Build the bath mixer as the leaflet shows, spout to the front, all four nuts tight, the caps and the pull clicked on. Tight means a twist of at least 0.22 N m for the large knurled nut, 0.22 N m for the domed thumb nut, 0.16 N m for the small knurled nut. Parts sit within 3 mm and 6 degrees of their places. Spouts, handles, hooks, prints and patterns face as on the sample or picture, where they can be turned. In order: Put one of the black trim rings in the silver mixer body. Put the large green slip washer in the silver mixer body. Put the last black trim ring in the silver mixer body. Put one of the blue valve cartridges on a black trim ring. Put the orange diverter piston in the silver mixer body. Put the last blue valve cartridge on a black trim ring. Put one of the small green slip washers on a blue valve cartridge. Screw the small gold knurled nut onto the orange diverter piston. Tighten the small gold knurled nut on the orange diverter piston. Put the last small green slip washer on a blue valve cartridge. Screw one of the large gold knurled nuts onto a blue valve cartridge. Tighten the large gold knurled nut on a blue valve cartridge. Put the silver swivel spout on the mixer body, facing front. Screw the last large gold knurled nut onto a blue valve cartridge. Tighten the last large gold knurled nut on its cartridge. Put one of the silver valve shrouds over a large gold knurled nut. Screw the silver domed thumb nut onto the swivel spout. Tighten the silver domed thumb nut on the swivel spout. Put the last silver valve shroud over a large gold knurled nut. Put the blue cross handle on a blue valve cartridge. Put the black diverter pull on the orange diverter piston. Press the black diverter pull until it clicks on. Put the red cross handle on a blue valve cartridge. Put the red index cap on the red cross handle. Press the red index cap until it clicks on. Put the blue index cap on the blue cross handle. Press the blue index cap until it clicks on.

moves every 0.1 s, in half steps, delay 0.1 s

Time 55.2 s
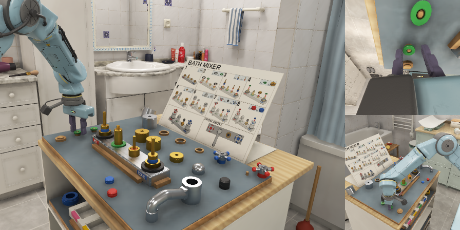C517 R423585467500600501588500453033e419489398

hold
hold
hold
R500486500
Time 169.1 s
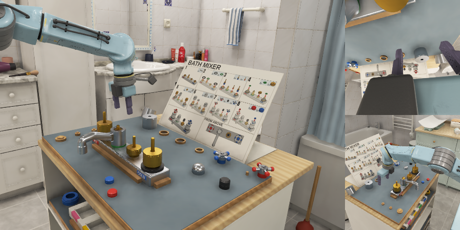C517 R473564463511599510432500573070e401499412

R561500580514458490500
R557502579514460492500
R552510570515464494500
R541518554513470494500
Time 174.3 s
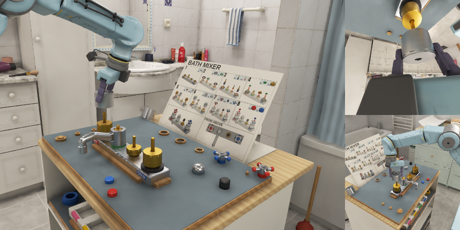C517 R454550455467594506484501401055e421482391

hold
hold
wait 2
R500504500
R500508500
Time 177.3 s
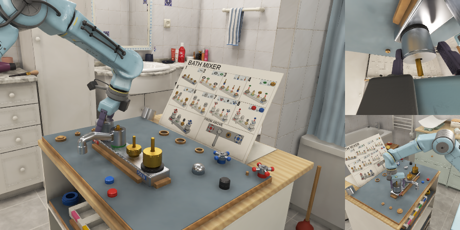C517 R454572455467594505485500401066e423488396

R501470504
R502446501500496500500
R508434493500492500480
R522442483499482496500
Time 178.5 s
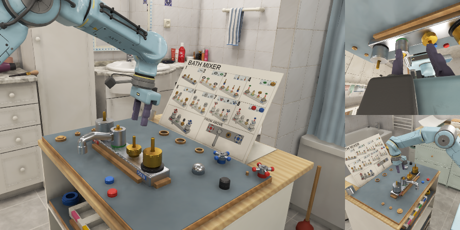C517 R482562435483598488561501420046e434486387

R582526444510434491500
R582528444510434493500
R581528443511432495500
R576526446511434495500
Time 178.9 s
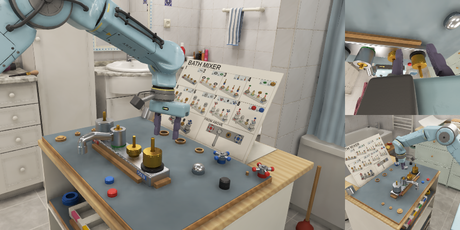C517 R499568423495599490592500460046e443487380

R569524452512440497500
R561522459510448499500
R554520465508456500500
R541518471506466500500
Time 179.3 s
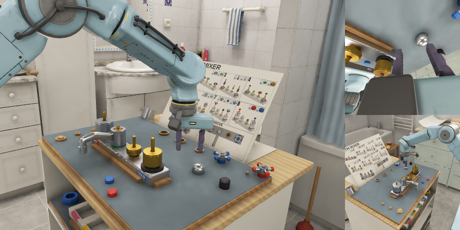C517 R514573412500600497600500502046e453489371

R529516479506474500500
R519514486504482499500
R510510493502492499500
R504506499
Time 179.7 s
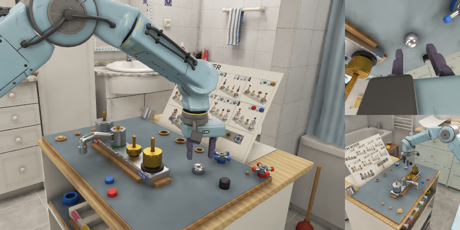C517 R520577408500600500598500520046e458492366

R502502499500500500500
R500500500
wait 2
R500504500
R500510500
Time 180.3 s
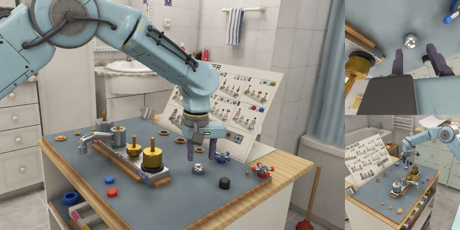C517 R520577408500600500598500520046e459492366

R500518500
R500522500
R500528500
R500532500
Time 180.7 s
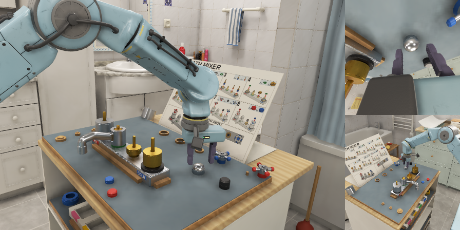C517 R520580408500600500598500520046e460493366

R502526499500498500500
R502514501500498500460
R502504501500500500460
R500502500500502500460
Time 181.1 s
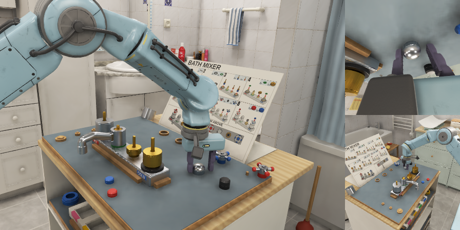C517 R521586408500600500598500521043e461496367

R499500498500502500466
R500500500500500500500
hold
hold
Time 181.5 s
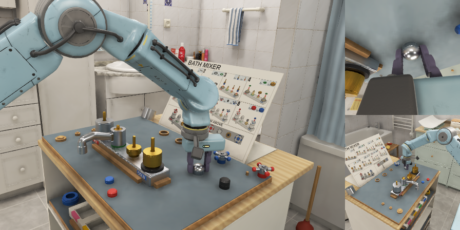C517 R521586408500600500598500521033e461496367

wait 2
R496492501500496500500
R492482502500492500500
R481474508500480500500
R470472511500466500500
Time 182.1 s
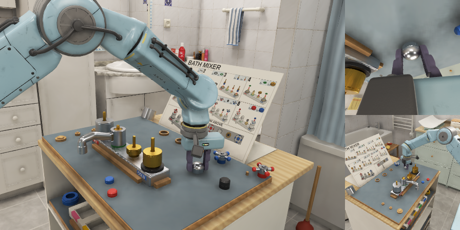C517 R520584408500600500597500524033e461495367

R455468518500452500500
R444466521500440500500
R435466526500432500500
R433466526500428500500
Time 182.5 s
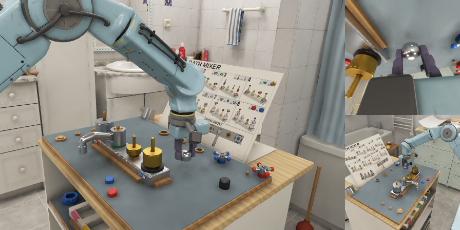C517 R510577412500600500583500556033e456488365

R431466527500426500500
R431466527500426500500
R431466527501426502500
R433466526501428502500
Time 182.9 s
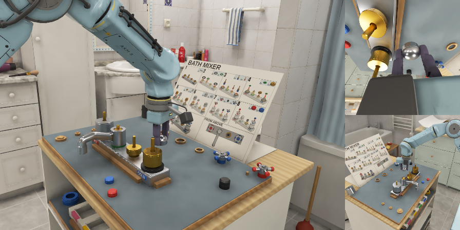C517 R495570418501600500540500591033e449481362

R435466526500430500500
R435468526500430500500
R442474523500436500500
R451480519501448502500
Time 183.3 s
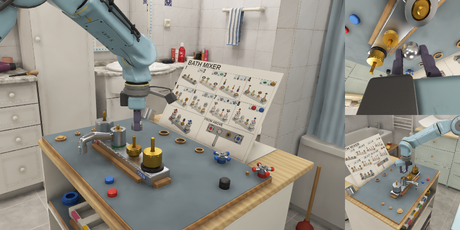C517 R481563424501600500486500599033e443477360

R461484516501458502500
R469490514500466500500
R478496509500478500500
R485500506500486500500
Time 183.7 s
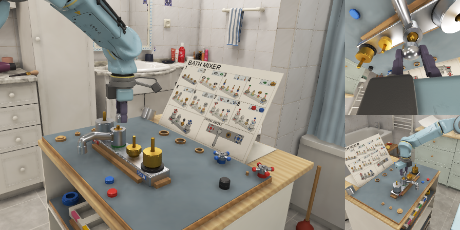C517 R472559428500600500454500589033e440475360

hold
hold
hold
hold
hold
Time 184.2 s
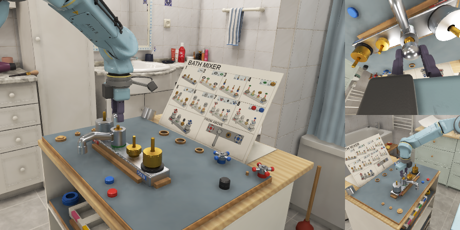C517 R470559429500600500449500586033e440475360

R500504500
R500508500
R500512500
R500512500
R500514500
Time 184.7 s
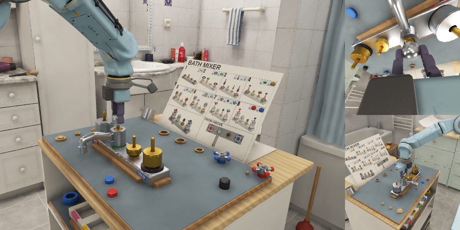C517 R470561429500600500449500586033e441475361

R500516500
R500514500
R500508500e497500505
R500504500
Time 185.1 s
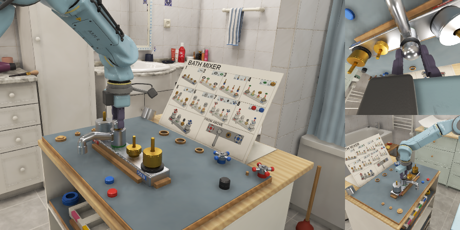C517 R470565429500600500449500586033e441476362

hold
hold
R498502499500520500500
R495500497500544500500
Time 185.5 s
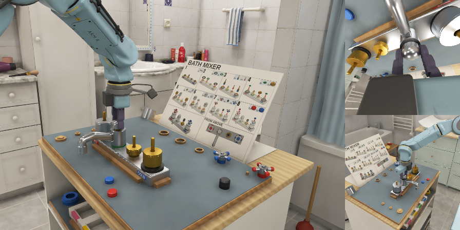C517 R470565429500600500449500586033e441476362

R491500497500570500500
R487500498500590500500
R485500500500600500500
R486500502500604500500
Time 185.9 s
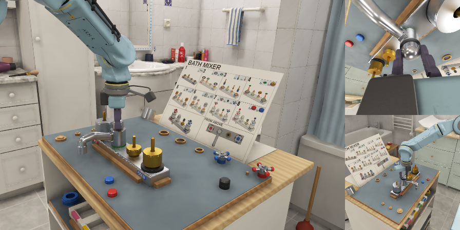C517 R468565428500600500495500600033e437474363

R487500506500604500500
R488500508500604500500
R490500509500606500500
R491500513500606500500
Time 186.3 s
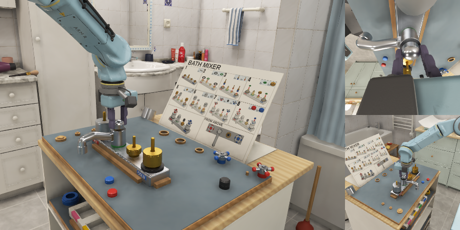C517 R465565429500600500568500574033e431472367

R496500514500608500500
R498500515500610500500
R500500515500608500500
R504500513500612500500
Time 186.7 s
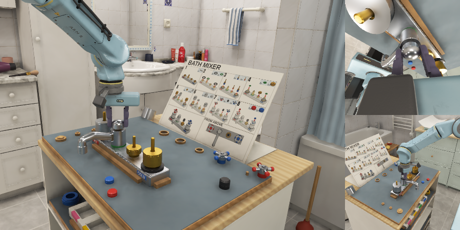C517 R463565432500600500600500502033e426472372

R508500512500610500500
R510500512500610500500
R511500509500608500500
R514500506500610500500
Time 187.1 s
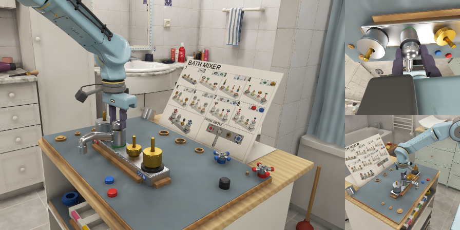C517 R465565435500600500568500427033e422474378

R516500504500610500500
R516500499500610500500
R516500497500612500500
R515500494500610500500
